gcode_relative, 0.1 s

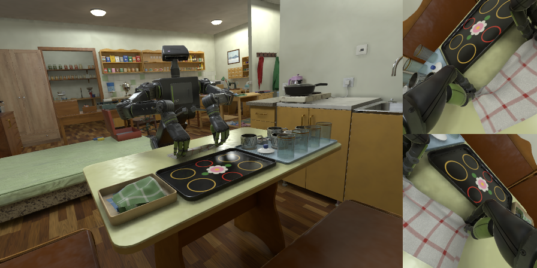R 623 -262 28, -12 -4 -99, 97 22 -12, 0, tips 15 38 125, 20 52 126, 4 50 126, -12 47 122, -28 49 109. L 606 -63 29, -13 1 -99, -99 7 13, 0, tips 12 -37 124, 21 -47 124, 4 -50 125, -13 -47 122, -28 -49 109. Base. Camera 1462 -619 328, -85 47 -23, 50 87 -7

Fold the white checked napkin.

T1 G91 G1 X1.5 Y0.6 Z-1.2
T2 G91 G1 X0.9 Y-0.4 Z-0.7
